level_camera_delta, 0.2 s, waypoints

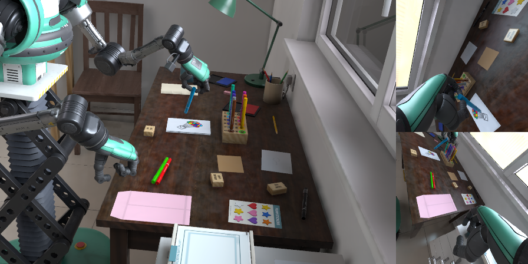R -144 580 888, 0 100 0, 80 0 60, 14, tips 18 26 107, 17 67 108, 7 44 74, -10 40 66, -21 39 60. L 29 563 1442, -11 89 44, -98 -18 10, 1, tips 18 -34 106, 18 -57 108, 6 -44 64, -10 -41 57, -22 -41 52. Base. Camera 780, 3 44 90, 100 -8 0

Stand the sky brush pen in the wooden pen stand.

R500500500500500500501t500500500i500500500m500500500l500500500 L534487542493499503499t501492496i502509495m500499499r500499499l500500499 B500500500
